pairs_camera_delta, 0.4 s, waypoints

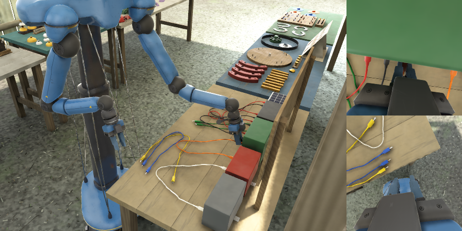R -261 148 1457, 25 92 29, -70 38 -60, 30. L 359 142 1615, 26 88 40, -50 48 -72, 12. Base. Camera 1079, 4 -82 -57

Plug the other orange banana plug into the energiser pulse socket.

R: position x=+1 y=+1 z=+0 rotation rx=+0.1 ry=+0.0 rz=+0.0 | L: position x=+9 y=+4 z=-4 rotation rx=+0.0 ry=+0.2 rz=-0.3 grip=-12 | base forward=+0 left=+0 turn_left=+0.0
